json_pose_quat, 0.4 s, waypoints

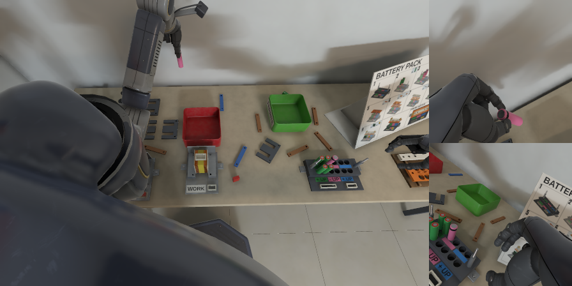R 614 -303 992, -8 33 -94, 55 80 23, 40, tips 15 19 125, 24 74 126, 6 74 125, -10 40 66, -21 39 60. L 517 473 1115, 0 1 -100, -77 -63 0, 5, tips 15 -34 124, 16 -62 125, 7 -45 63, -10 -43 56, -22 -42 51. Base. Head 34 60. Camera 90 37 1526, 41 27 -87, 55 -83 0
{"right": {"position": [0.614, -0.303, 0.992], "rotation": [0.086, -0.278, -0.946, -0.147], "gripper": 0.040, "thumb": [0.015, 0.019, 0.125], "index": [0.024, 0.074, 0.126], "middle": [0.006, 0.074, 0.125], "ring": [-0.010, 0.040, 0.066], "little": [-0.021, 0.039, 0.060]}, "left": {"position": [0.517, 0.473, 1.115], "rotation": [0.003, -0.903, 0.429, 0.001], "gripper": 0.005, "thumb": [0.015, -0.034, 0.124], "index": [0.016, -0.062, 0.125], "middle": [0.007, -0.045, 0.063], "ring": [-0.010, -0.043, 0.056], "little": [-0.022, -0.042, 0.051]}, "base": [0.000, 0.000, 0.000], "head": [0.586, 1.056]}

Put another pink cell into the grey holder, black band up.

{"right": {"ring": [-0.010, 0.040, 0.067]}, "left": {"position": [0.563, 0.329, 1.114], "rotation": [0.000, -0.870, 0.493, -0.002], "gripper": 0.000, "thumb": [0.016, -0.048, 0.120], "index": [0.017, -0.049, 0.121], "middle": [0.007, -0.045, 0.062], "little": [-0.021, -0.042, 0.050]}, "head": [0.587, 1.055]}
